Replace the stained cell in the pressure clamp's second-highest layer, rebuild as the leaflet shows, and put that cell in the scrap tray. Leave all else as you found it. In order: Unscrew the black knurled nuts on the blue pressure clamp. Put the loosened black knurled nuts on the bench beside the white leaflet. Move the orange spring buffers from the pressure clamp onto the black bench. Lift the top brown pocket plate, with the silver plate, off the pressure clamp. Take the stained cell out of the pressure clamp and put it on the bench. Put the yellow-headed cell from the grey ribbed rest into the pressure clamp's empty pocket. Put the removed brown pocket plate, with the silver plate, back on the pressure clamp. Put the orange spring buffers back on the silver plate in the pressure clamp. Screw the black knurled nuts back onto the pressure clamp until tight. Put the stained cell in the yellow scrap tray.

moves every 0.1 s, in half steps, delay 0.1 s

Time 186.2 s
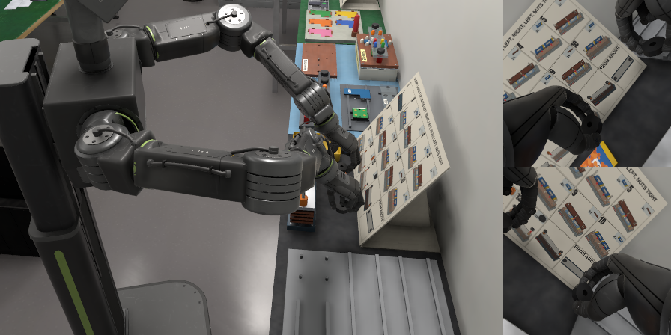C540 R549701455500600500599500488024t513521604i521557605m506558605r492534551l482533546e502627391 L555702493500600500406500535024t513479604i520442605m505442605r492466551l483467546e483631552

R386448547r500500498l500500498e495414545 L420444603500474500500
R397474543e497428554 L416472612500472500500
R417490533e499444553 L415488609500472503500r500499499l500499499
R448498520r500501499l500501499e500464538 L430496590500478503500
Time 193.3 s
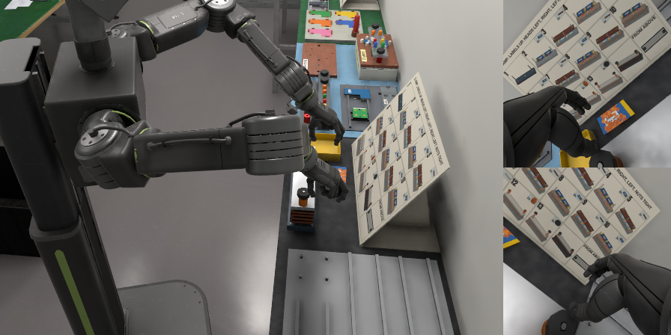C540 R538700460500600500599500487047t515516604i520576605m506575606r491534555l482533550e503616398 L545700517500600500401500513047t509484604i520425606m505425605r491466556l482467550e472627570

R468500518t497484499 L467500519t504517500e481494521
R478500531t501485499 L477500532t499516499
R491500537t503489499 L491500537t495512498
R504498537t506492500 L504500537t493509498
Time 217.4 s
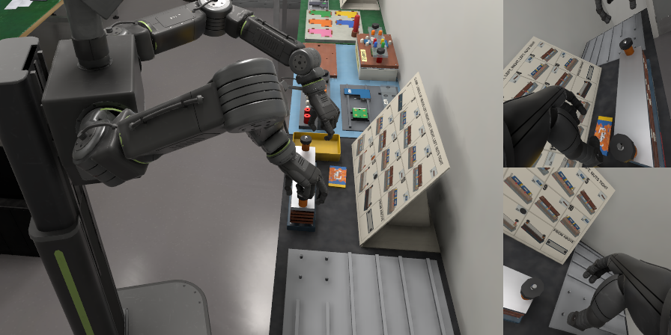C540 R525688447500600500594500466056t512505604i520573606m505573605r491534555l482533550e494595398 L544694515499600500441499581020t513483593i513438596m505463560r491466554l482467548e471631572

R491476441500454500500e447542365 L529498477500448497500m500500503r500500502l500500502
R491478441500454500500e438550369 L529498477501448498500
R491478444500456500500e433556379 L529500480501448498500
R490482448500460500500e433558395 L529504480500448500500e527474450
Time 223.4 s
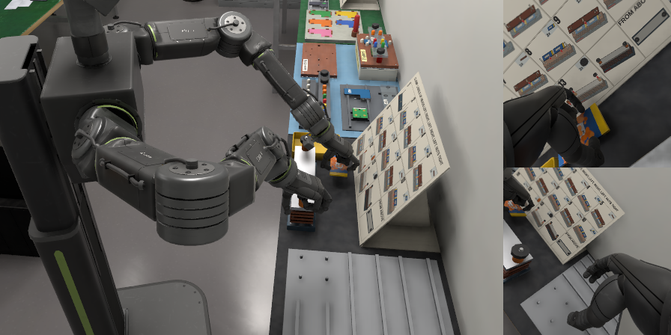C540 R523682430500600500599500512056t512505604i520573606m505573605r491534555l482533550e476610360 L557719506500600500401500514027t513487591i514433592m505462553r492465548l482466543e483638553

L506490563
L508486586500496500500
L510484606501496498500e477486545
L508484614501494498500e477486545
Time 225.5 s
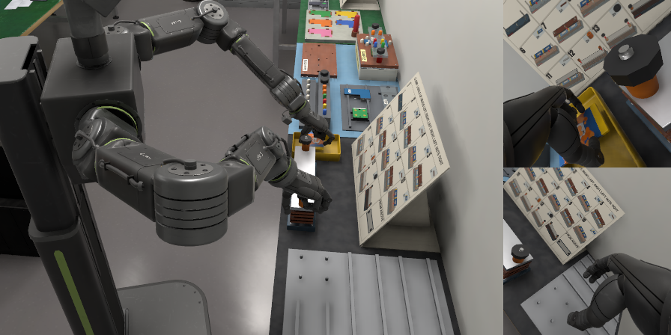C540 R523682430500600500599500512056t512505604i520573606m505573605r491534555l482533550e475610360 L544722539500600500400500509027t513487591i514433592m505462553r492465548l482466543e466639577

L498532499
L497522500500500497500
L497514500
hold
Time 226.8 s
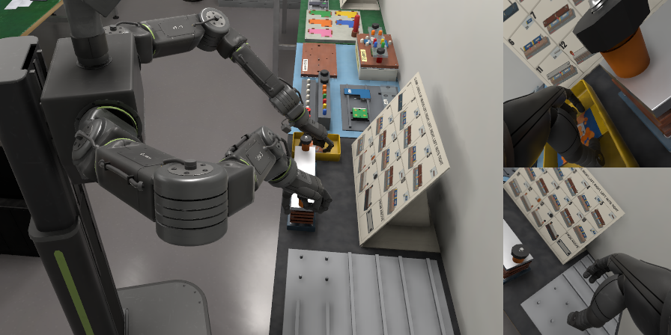C540 R523682430500600500599500512056t512505604i520573606m505573605r491534555l482533550e475610360 L545728539501600500400501509030t513489592i513432592m505462553r492466548l481466543e467644576

L497416500m500500505r500500503l501500503
L490392502i499497503m500500505
L481376508t499501501m500500505r500500505l500501505
L462372518499502502500m500501504
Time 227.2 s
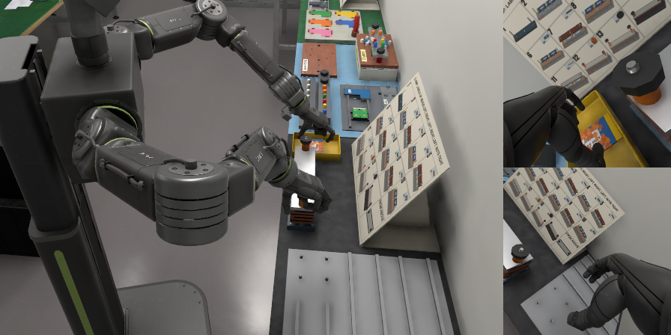C540 R523682430500600500599500512056t512505604i520573606m505573605r491534555l482533550e475610360 L544715540502600500400502509038t513495595i513426596m505463558r492466551l482466546e465637578

L446374529m500501504r500500504e434426547
L430382536500504503500
L421390542500504503500l500500501
L419398540500504503500
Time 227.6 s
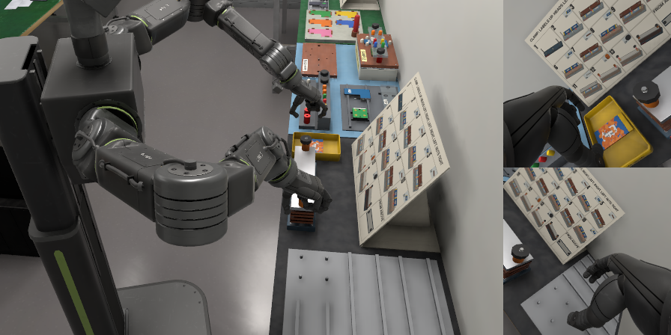C540 R523682430500600500599500512056t512505604i520573606m505573605r491534555l482533550e475610360 L536696544501600500401501510037t512494595i512426596m505464562r492466555l482467549e456626585

L422406540500504503500
L435424533
L453442524
L470466515
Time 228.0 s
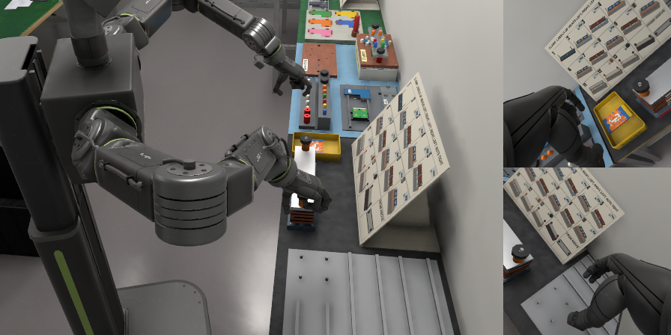C540 R523682430500600500599500512056t512505604i520573606m505573605r491534555l482533550e475610360 L525682550501600500401501512037t512494595i512426596m505464562r492466555l482467550e441621592

L485482506
hold
hold
hold
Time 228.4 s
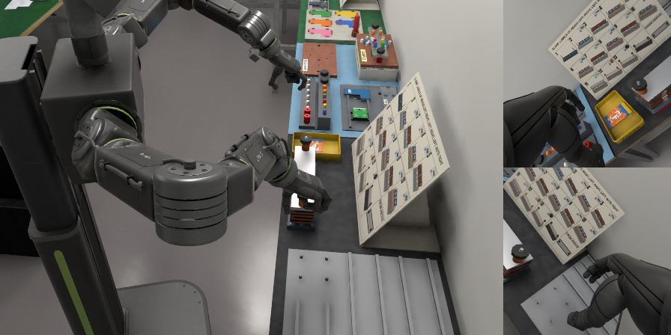C540 R523682430500600500599500512056t512505604i520573606m505573605r491534555l482533550e475610360 L523679551500600500401500512037t512494595i512426596m505464562r492466555l482467550e437621594

hold
hold
hold
hold
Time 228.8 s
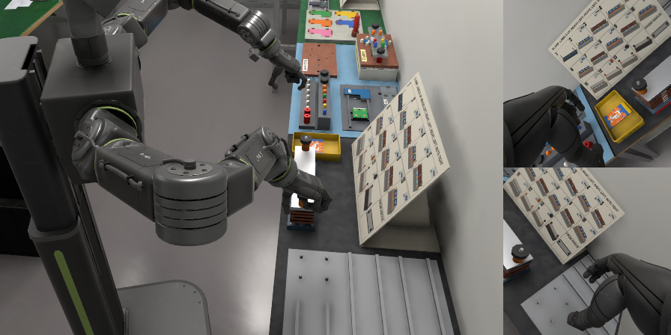C540 R523682430500600500599500512056t512505604i520573606m505573605r491534555l482533550e475610360 L523679551500600500401500512037t512494595i512426596m505464562r492466555l482467550e437621594

hold
hold
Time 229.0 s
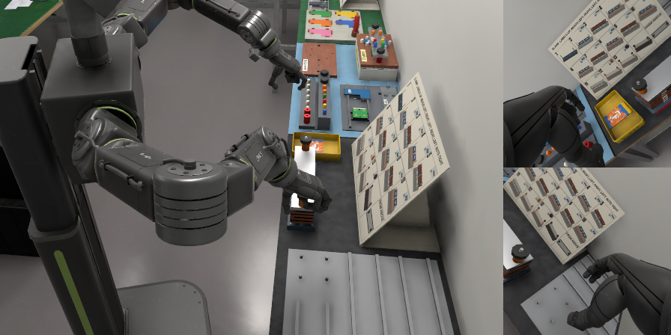C540 R523682430500600500599500512056t512505604i520573606m505573605r491534555l482533550e475610360 L523679551500600500401500512037t512494595i512426596m505464562r492466555l482467550e437621594

hold
L498498499
done
